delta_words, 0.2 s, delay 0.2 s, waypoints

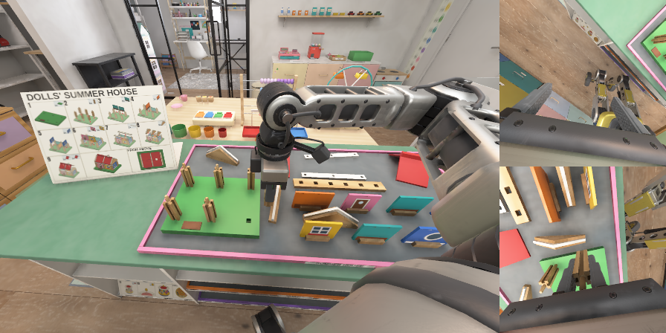R 48 315 259, 1 100 0, -6 0 -100, 21. L -378 126 -37, 0 100 0, 91 0 42, 110. Base. Head -25 42. Camera 444, 0 67 74, 100 0 0

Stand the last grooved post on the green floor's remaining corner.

R left 48 down 32 near 16 tipleft 1 close 21 L right 0 tipaway 0 B500500500
